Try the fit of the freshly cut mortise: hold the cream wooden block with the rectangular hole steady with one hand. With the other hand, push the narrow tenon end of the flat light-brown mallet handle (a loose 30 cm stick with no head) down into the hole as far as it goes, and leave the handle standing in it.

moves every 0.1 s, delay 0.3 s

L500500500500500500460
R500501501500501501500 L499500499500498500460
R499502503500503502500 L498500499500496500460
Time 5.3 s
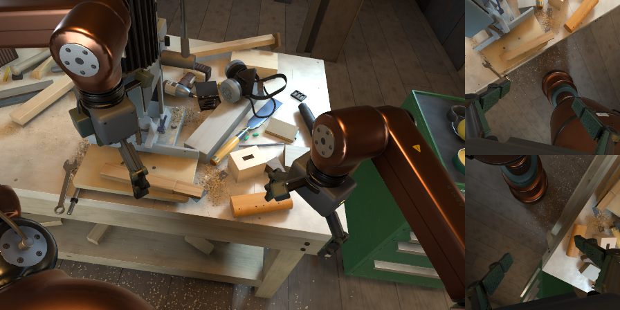C550 R549641325500600500437500578138e586591248 L462626342500600500563500422138e378580357

R498504507499505503500 L495501498500492500460
R498507511499508505500 L492502497500487500460
R497511515499511507500 L488505496500481501460
R496514519499514509500 L485507494499475502500
R495517524499517510500 L483509494498471503500
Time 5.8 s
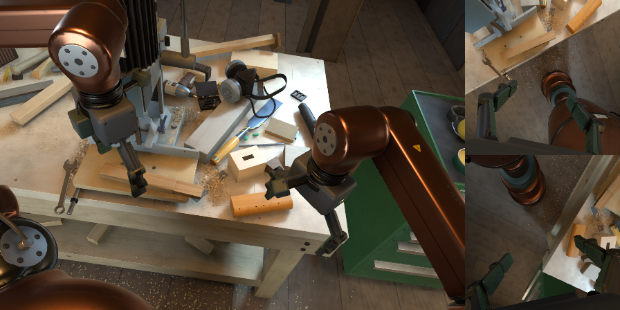C550 R549642327496600499441498581138e585593250 L460626341500600500570500428107e375576352

R495519529499519512500 L481510494497469503500
R494521532500521513500 L481513495495469503500
R493523534501522514500 L481514495494469503500e487492472
R493524536502522514500 L482517495492469503500e487502482
R494526538502522514500 L482518497490469503500e486510488
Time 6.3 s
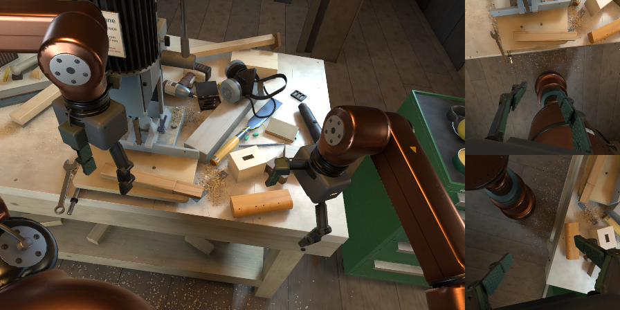C550 R547650338479598500465493593138e583601256 L453630339497600496593502464076e368568335

R493526539503522514500 L482520499488470502500e484514489
R493527540503522514500 L483521500487471501500e483515488
R494526540504522513500 L484522501486471499500e484511482
R494525539503522513500 L485523503485472498500
R495523538503523513500 L486524507485472496500
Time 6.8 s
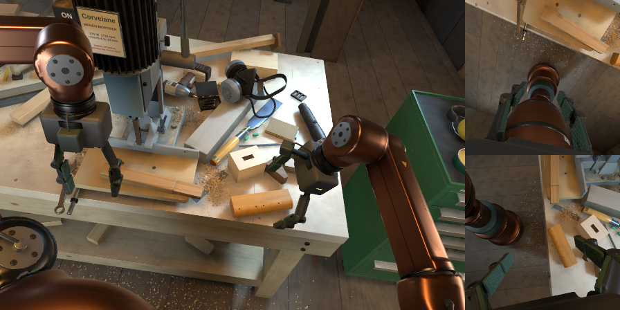C550 R544661355461591512501487599138e579614261 L445639338499598478599503510076e361571328

R495521536503523514500 L487525510485473494500
R497519534504523513500 L490526514485473492500
R497516531504523513500 L491525519485473491500
R498513528504523513500 L493525525486473489500
R499511526505523513500 L495525530487473488500
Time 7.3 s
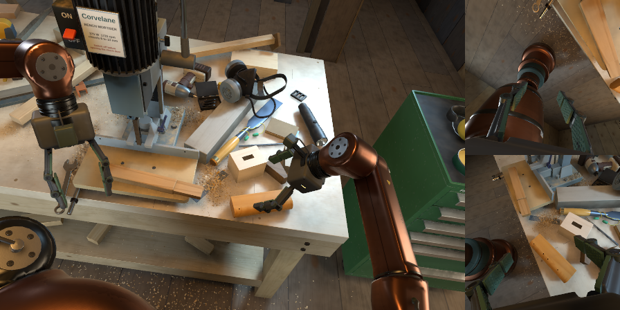C550 R542672372450581531538488592138e575627265 L439650341520589459586504550076e357572319

R499509525506523512500 L497525537489473487500e498507506
R499508523506523512500 L499524543491473486500
R499509523506523511500 L501525551493473486500
R499509523507522511500 L504525556495473485500
R498510522507520510500 L506526558497475486500
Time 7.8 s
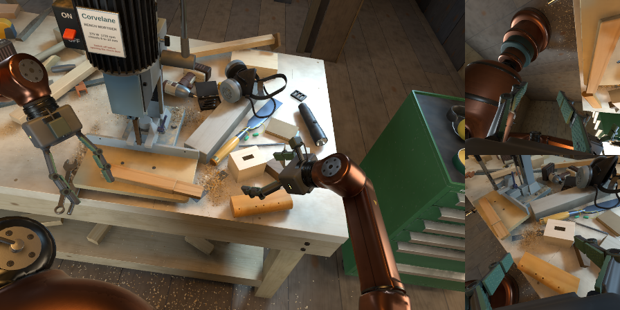C550 R541677384451568554569493572138e576637262 L437661356554572457559505581076e355575320

R498511521507518509500 L509526557498477487500
R497512518505515506500 L511525548500482490500e506516527
R497512516504511504500 L512522535500487493500e510508526
R496509512502506502500 L510517520501493496500e510501520
R498507507502503501500 L507511508501496498500e508498513
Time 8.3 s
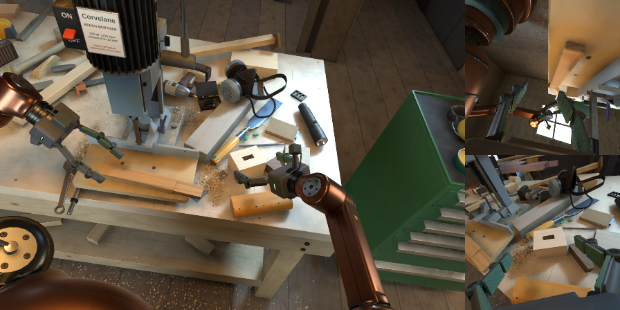C550 R540682394461556573588499547138e575646259 L439673381580556477527502596076e356584331

R499503503 L505506502
hold
hold
hold
R500499500
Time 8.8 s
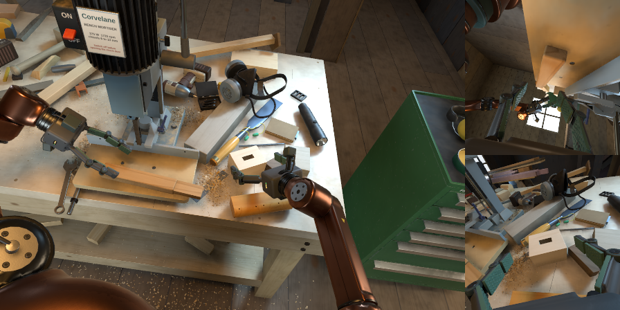C550 R539685397465553577591500542138e573648260 L442678386583553483520500598076e359584337

hold
hold
L500498499
hold
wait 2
R500500500 L501500499
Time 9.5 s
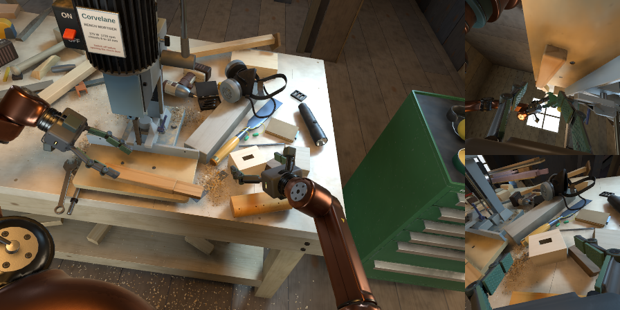C550 R539685398465553577591500542138e573648260 L442678386583553483520500598076e359584337

R501503502 L502502499
R501506504500500501500 L503505499
R501511509 L505511499
R500516513 L506516499
R496519516 L508520498
R494520516 L509521498e510503517
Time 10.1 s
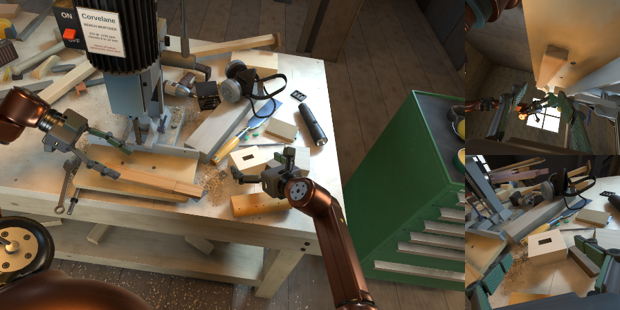C550 R539686399464553577591500542138e570650261 L443680386583553483520500598076e359585338

R493519516500501500500 L509521498e512502518
R494518515 L508520498e512501517
R495515512 L507516498e509502513
R496509508 L505510498e507500509
R498504504 L502505499
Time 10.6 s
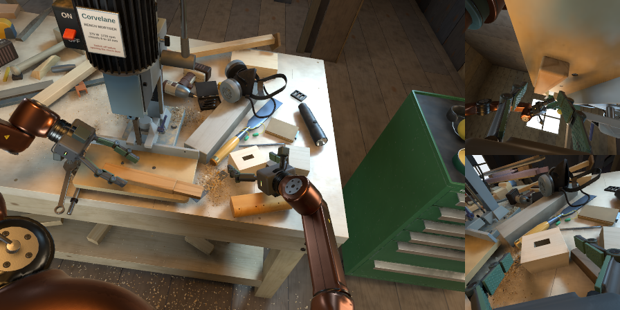C550 R537695406464553577591501542138e559653269 L446689385583553483520500598076e364587345

R499501501
hold
R500499499500500499460 L500499500500499500460
R500500499500500500460 L500499499500499500460
R500500499500500500460 L500499499500500500460
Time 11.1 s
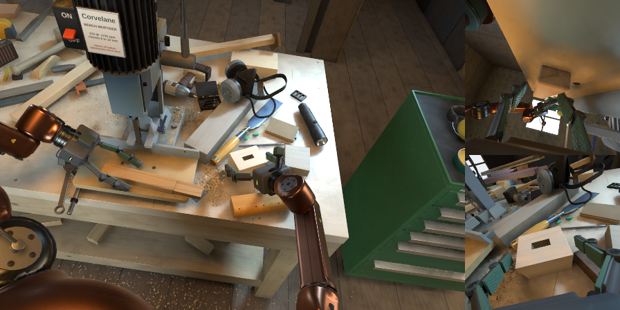C550 R536698409464553577591501542138e555654271 L448692385583553483520500598076e366587348

R500500500500500500460 L501500499500500500460
R500499500500500500462
hold
hold
R500500499
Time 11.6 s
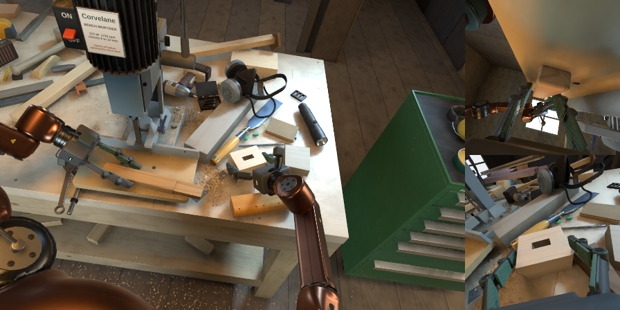C550 R536698409464553577591500542108e555654271 L448692385583553483519500598044e365587348

hold
hold
hold
hold
L501496496500501500500
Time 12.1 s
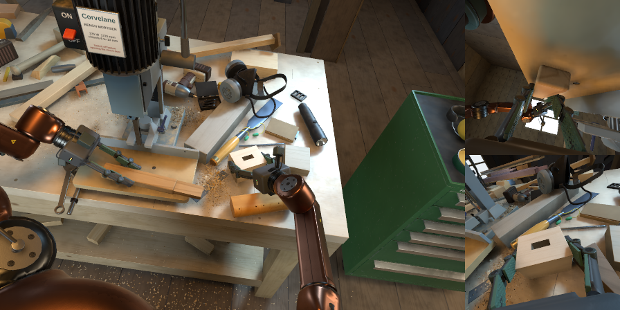C550 R536698409464553577591500542099e555654271 L448692385583553484519500598041e365587348

L504492490
L510488481500503498500
L518486471500505496500
L527488461499508494500
L536490453498510493500
L542493448498513493500
L545496446498514493500
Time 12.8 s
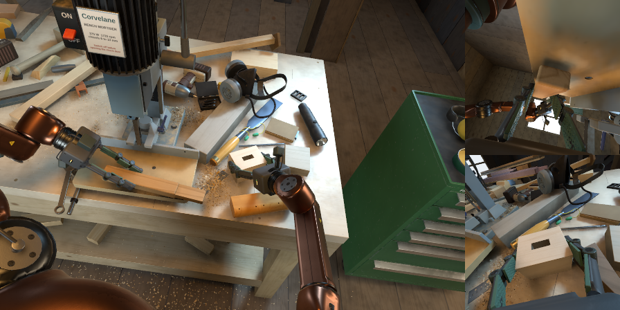C550 R536698409464553577591500542099e555654271 L452688377584551480523500597041e364585345

L546498446498515494500
L546499447498515495500
L546499447498516496500
L546498447499516497500
L545496446500517498500
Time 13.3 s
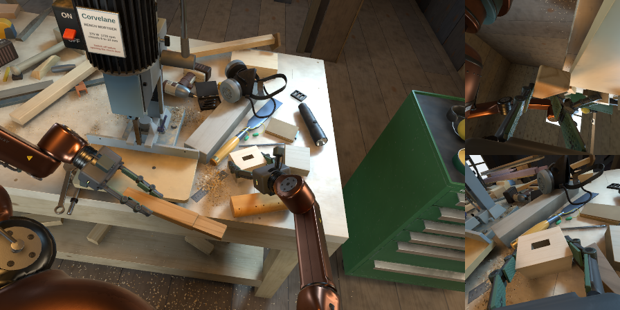C550 R536698409464553577591500542099e555654271 L471686354582542462542499591041e369589353

L544492447502517500500
L542487448505518503500
L539481451508518506500
L531474457511516509500
L523469465514514511500e532486514
